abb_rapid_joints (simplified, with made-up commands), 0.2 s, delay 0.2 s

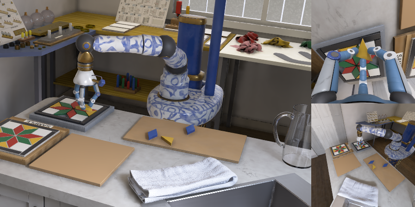R joints -13 63 -80 71 61 91 -9, 568 -218 84, -1 1 -100, 68 -73 -1, 26, tips 0 -22 146, 18 10 147, -18 10 147. Torso joints 522. Base. Camera 2135 602 789, -88 -29 -36, -34 94 7
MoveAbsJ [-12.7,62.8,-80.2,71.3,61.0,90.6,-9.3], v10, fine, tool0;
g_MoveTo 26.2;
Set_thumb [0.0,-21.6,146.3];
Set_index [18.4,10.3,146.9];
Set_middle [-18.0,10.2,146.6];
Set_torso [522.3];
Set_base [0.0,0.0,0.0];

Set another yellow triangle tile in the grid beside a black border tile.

MoveAbsJ [3.6,68.3,-76.5,52.5,64.8,93.1,0.2], v400, fine, tool0;
g_MoveTo 11.4;
Set_thumb [0.0,-16.8,144.4];
Set_index [11.0,6.8,143.7];
Set_middle [-11.7,6.8,143.8];
Set_torso [523.2];
